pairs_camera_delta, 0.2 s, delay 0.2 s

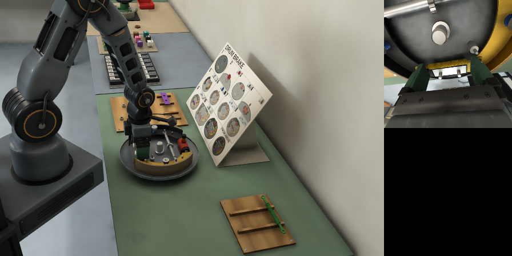R -166 58 1227, -7 83 56, 27 55 -79, 88. Base. Camera 807, 7 -83 -56

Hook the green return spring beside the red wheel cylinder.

position x=+8 y=-11 z=-13 grip=-3 | base forward=+0 left=+0 turn_left=+0.0
